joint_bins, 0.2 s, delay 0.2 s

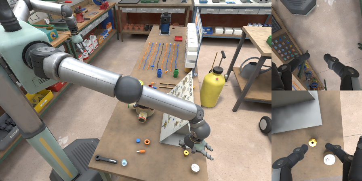R joints 76 71 -124 37 -44 39 140, 405 -772 83, 16 7 -98, 41 -91 0, 40, tips 0 -30 145, 23 99 133, 0 28 147, -23 101 131. L joints 122 56 -123 120 -76 12 61, 455 301 286, 0 1 -100, -1 100 1, 32, tips 0 26 145, 23 -103 129, 0 -24 147, -23 -100 131. Torso joints 820. Base. Camera -65 -874 857, 53 54 -65, 69 -72 -5

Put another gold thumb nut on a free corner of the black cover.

115 131 138 138 138 120 135 80 128 128 128 128 128 128 128 128 128 128 128 128 128 128 128 128 128 128 128 66 128 128 128 128 128 128 128 128 128 128 128 128 128 128 128 128
